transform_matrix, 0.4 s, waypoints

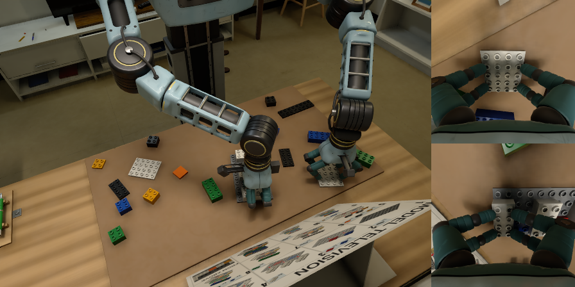R 542 -77 25, 1 1 -100, -95 31 0, 20, tips 19 -17 109, 19 19 109, -19 19 109, -19 -17 109. L 565 140 15, 0 0 -100, -39 -92 0, 47, tips 19 32 116, 19 -32 115, -19 -32 115, -19 31 115. Base. Camera 879 -294 682, -62 22 -75, 39 92 -5
right matrix: -0.306 -0.952 0.005 0.542 -0.952 0.306 0.006 -0.077 -0.008 -0.003 -1.000 0.025; gripper: 0.020; thumb: 0.019 -0.017 0.109; index: 0.019 0.019 0.109; middle: -0.019 0.019 0.109; ring: -0.019 -0.017 0.109
left matrix: 0.921 -0.390 0.003 0.565 -0.390 -0.921 -0.001 0.140 0.003 -0.001 -1.000 0.015; gripper: 0.047; thumb: 0.019 0.032 0.116; index: 0.019 -0.032 0.115; middle: -0.019 -0.032 0.115; ring: -0.019 0.031 0.115
base: 0.000 0.000 0.000

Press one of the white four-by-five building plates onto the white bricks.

right matrix: -0.306 -0.952 0.002 0.542 -0.952 0.306 0.006 -0.076 -0.006 0.000 -1.000 0.006; gripper: 0.005; thumb: 0.019 -0.007 0.101; index: 0.019 0.001 0.097; middle: -0.019 0.001 0.097; ring: -0.019 -0.001 0.096
left matrix: 0.921 -0.390 0.001 0.566 -0.390 -0.921 -0.001 0.140 0.001 0.000 -1.000 0.014; thumb: 0.019 0.032 0.115
